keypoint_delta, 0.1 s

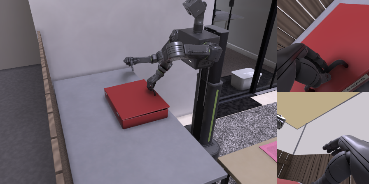R -73 762 1720, 19 28 -94, -28 -90 -33, 81, tips 13 -11 103, 18 88 105, 3 89 105, -11 90 102, -23 87 86. L 77 837 1476, -5 100 -2, 93 6 37, 3, tips 13 -31 104, 18 -47 105, 3 -47 105, -10 -48 102, -23 -44 92. Base. Camera 951, -1 51 86, 100 2 0

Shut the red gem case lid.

R500500500t500500500i500501499m500500500r500500500l500501499 L501503500496499498504500501t502483493i500503499m501505498r500502499l499502500 B500500500
